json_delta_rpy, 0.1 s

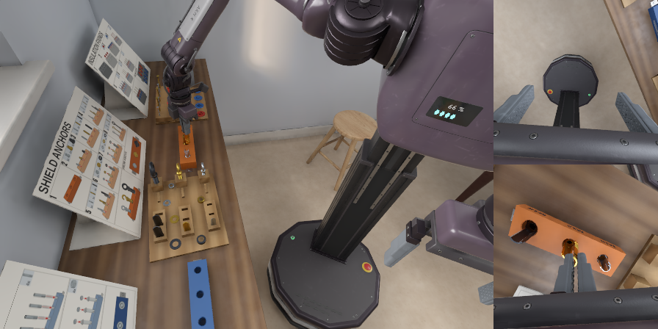R 8 -678 106, 0 0 -100, 43 90 0, 5. L 375 -19 385, 0 0 -100, 0 -100 0, 110. Base. Camera 593 -226 730, -63 -22 -75, -39 92 5

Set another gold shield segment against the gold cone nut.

{"right": {"position": {"x": -0.5, "y": -0.9, "z": -0.2}, "grip": 0.00}}
